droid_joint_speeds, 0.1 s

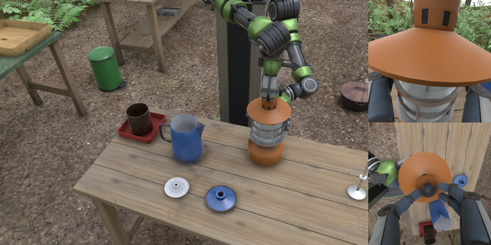R joints -45 50 37 23 -110 47, 502 240 310, 13 0 -99, 99 2 13, 34, tips 0 -26 146, 12 25 147, -12 25 147. L joints 32 -7 62 90 -83 -32, 498 241 184, 97 -21 -9, -21 -98 0, 126, tips 0 75 145, 12 -74 146, -12 -74 147. Torso joints 826. Base. Camera 1416 343 1002, -67 -33 -66, -35 93 -11

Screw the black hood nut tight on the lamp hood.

[-0.12, 0.22, -0.43, -1.13, -0.08, -2.15, 0.73, 0.000, 0.000, 0.000, 0.000, 0.000, 0.000, 0.000, 0.000, 0.000, 0.00, 0.00, 0.00, 0.00, 0.00, 0.00, 0.00, 0.000, 0.000, 0.000, 0.000, 0.000, 0.000, 0.000, 0.000, 0.000, 0.000, 0.000, 0.000, 0.00]
